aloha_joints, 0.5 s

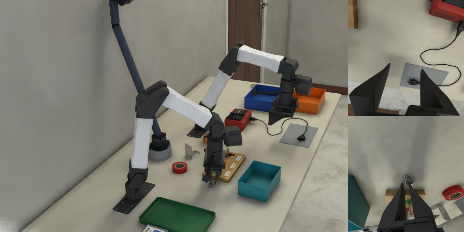R joints 36 10 116 52 74 -71, 296 -119 19, -13 25 -96, -95 -31 5, 13. L joints 0 28 73 83 89 2, 398 295 111, -6 -1 -100, -3 100 -1, 75. Camera 860 -1421 975, -44 79 -43, 89 46 -5
[0.004, 0.488, 1.268, 1.442, 1.558, 0.034, 1.00, 0.628, 0.183, 2.018, 0.902, 1.287, -1.244, 0.18]

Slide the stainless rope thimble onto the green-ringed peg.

[0.004, 0.488, 1.268, 1.442, 1.558, 0.034, 1.00, 0.619, 0.190, 2.032, 0.886, 1.277, -1.253, 0.18]
